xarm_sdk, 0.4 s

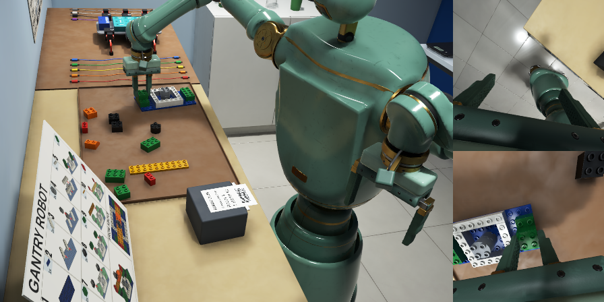R 362 -555 869, 1 -1 -100, 98 -18 1, 31. L 360 356 1058, 0 0 -100, 9 -100 0, 110. Base. Camera 943 635 1563, -52 -64 -57, -81 58 9
right.set_servo_cartesian([361.7, -555.1, 869.5, 179.7, 0.2, 79.4])
right.set_gripper_position(237)
left.set_servo_cartesian([359.6, 355.5, 1057.8, -179.9, -0.1, 5.3])
left.set_gripper_position(850)
base.move(0.0, 0.0, 0.0)

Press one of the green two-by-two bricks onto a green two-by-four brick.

right.set_servo_cartesian([361.8, -555.0, 869.0, 179.7, 0.2, 79.4])
right.set_gripper_position(339)
left.set_servo_cartesian([359.7, 355.5, 1057.7, -179.9, -0.1, 5.3])
